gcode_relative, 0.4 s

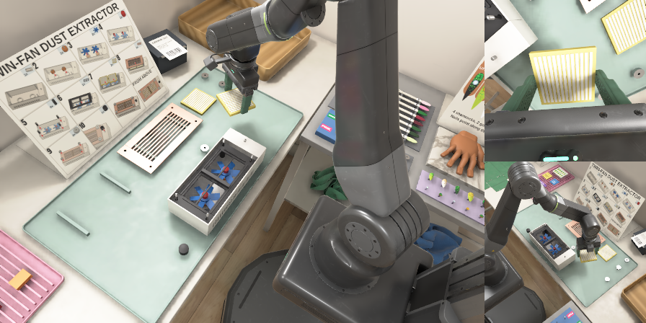R 502 -238 125, 0 0 -100, 88 -48 1, 83. Base. Camera 205 380 790, 21 -54 -82, -85 -51 12

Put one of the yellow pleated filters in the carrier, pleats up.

G91 G1 X-33.4 Y70.2 Z1.9 A0.0 B0.1 C9.7 S68.2
